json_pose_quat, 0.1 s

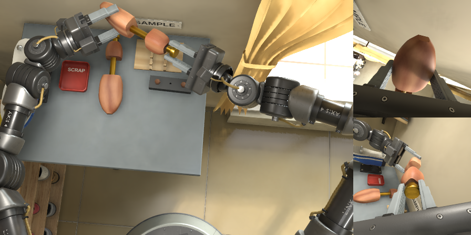R 644 -117 302, 71 67 -23, 63 -46 63, 26. L 772 2 261, 26 -96 3, 23 9 97, 70. Base. Camera 255 -38 1286, 22 -6 -97, -20 -98 1
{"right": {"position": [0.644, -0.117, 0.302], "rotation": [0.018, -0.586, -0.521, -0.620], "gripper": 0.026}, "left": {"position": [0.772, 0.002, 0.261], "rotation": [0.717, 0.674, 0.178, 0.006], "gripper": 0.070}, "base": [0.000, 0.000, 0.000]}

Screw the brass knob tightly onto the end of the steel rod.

{"right": {"position": [0.643, -0.117, 0.302], "rotation": [0.166, -0.695, -0.365, -0.597], "gripper": 0.000}, "left": {"position": [0.771, 0.001, 0.263], "rotation": [0.720, 0.670, 0.181, 0.003], "gripper": 0.060}}
